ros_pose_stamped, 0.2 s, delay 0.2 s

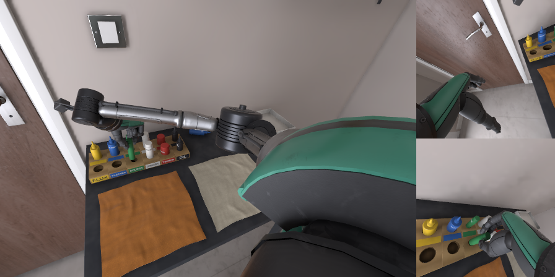R 569 -278 107, -1 -3 -100, 43 -90 2, 12, tips 16 34 124, 24 61 125, 6 61 125, -10 43 56, -22 42 51. L 461 64 192, 0 0 -100, -100 0 0, 96, tips 15 12 123, 21 -106 124, 4 -106 125, -13 -107 122, -28 -104 102. Base. Head -50 35. Camera 104 -68 523, 45 -63 -63, -76 -64 8
right_pose: {position: {x: 0.5694, y: -0.2784, z: 0.1065}, orientation: {x: 0.976, y: 0.219, z: -0.005, w: 0.012}}
right_gripper: {position: 0.0123}
right_thumb: {thumb_x: 0.0156, thumb_y: 0.0335, thumb_z: 0.1240}
right_index: {index_x: 0.0241, index_y: 0.0606, index_z: 0.1251}
right_middle: {middle_x: 0.0061, middle_y: 0.0610, middle_z: 0.1254}
right_ring: {ring_x: -0.0102, ring_y: 0.0426, ring_z: 0.0562}
right_little: {little_x: -0.0218, little_y: 0.0416, little_z: 0.0513}
left_pose: {position: {x: 0.4612, y: 0.0639, z: 0.1921}, orientation: {x: 0.707, y: -0.707, z: 0.000, w: 0.000}}
left_gripper: {position: 0.0960}
left_thumb: {thumb_x: 0.0151, thumb_y: 0.0120, thumb_z: 0.1231}
left_index: {index_x: 0.0211, index_y: -0.1057, index_z: 0.1242}
left_middle: {middle_x: 0.0040, middle_y: -0.1062, middle_z: 0.1253}
left_ring: {ring_x: -0.0125, ring_y: -0.1069, ring_z: 0.1216}
left_little: {little_x: -0.0281, little_y: -0.1044, little_z: 0.1022}
base: {forward: 0.0000, left: 0.0000, turn_left: 0.000}
head: {pan: -0.878, tilt: 0.618}

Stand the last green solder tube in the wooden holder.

right_pose: {position: {x: 0.5687, y: -0.2795, z: 0.1044}, orientation: {x: 0.975, y: 0.219, z: -0.010, w: 0.022}}
right_gripper: {position: 0.0000}
right_thumb: {thumb_x: 0.0169, thumb_y: 0.0446, thumb_z: 0.1204}
right_index: {index_x: 0.0229, index_y: 0.0554, index_z: 0.1234}
right_middle: {middle_x: 0.0059, middle_y: 0.0553, middle_z: 0.1233}
right_ring: {ring_x: -0.0105, ring_y: 0.0420, ring_z: 0.0567}
right_little: {little_x: -0.0213, little_y: 0.0411, little_z: 0.0517}
left_pose: {position: {x: 0.4613, y: 0.0638, z: 0.1919}, orientation: {x: 0.707, y: -0.707, z: 0.000, w: 0.000}}
